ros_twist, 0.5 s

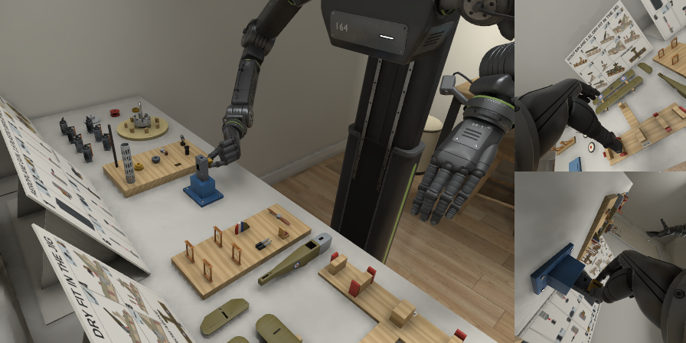R 408 -199 888, 98 -3 -20, 4 100 1, 5, tips 12 27 105, 13 51 106, 5 38 53, -9 35 47, -18 35 43. L 395 328 1076, 0 0 -100, -100 0 0, 81, tips 13 10 103, 18 -89 104, 3 -90 105, -11 -90 102, -24 -88 86. Base. Camera 884 454 1384, -59 -60 -54, -73 68 4

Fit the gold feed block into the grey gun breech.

right_twist: {linear: {x: 0.021, y: -0.002, z: 0.000}, angular: {x: 0.00, y: 0.00, z: 0.00}}
right_gripper: {position: 0.000}
right_thumb: {thumb_x: 0.000, thumb_y: 0.000, thumb_z: 0.000}
right_index: {index_x: 0.000, index_y: 0.000, index_z: 0.000}
right_middle: {middle_x: 0.000, middle_y: 0.000, middle_z: 0.000}
right_ring: {ring_x: 0.000, ring_y: 0.000, ring_z: 0.000}
right_little: {little_x: 0.000, little_y: 0.000, little_z: 0.000}
left_twist: {linear: {x: 0.000, y: 0.000, z: 0.000}, angular: {x: 0.00, y: 0.00, z: 0.00}}
left_gripper: {position: 0.081}
left_thumb: {thumb_x: 0.000, thumb_y: 0.000, thumb_z: 0.000}
left_index: {index_x: 0.000, index_y: 0.000, index_z: 0.000}
left_middle: {middle_x: 0.000, middle_y: 0.000, middle_z: 0.000}
left_ring: {ring_x: 0.000, ring_y: 0.000, ring_z: 0.000}
left_little: {little_x: 0.000, little_y: 0.000, little_z: 0.000}
cmd_vel: {linear: {x: 0.000, y: 0.000}, angular: {z: 0.000}}
